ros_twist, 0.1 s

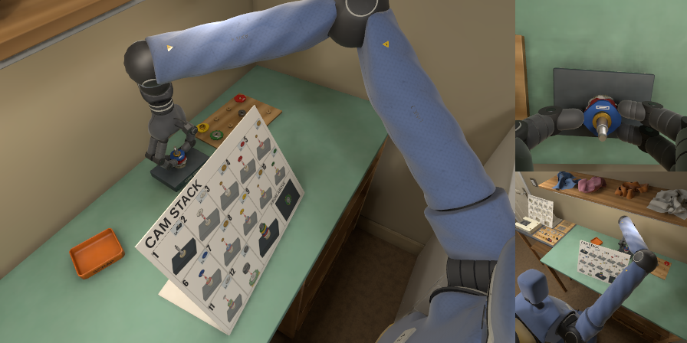R 868 -116 59, 0 0 -100, -6 100 0, 39, tips 0 -32 159, 15 29 161, -15 30 160. Base. Camera 245 228 738, 44 -49 -75, -77 -64 -3

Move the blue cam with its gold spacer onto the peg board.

twist: {linear: {x: 0.000, y: 0.000, z: 0.000}, angular: {x: 0.00, y: 0.00, z: 0.00}}
gripper: {position: 0.023}
thumb: {thumb_x: 0.000, thumb_y: 0.032, thumb_z: -0.013}
index: {index_x: 0.000, index_y: -0.017, index_z: -0.016}
middle: {middle_x: 0.000, middle_y: -0.023, middle_z: -0.008}
cmd_vel: {linear: {x: 0.000, y: 0.000}, angular: {z: 0.00}}
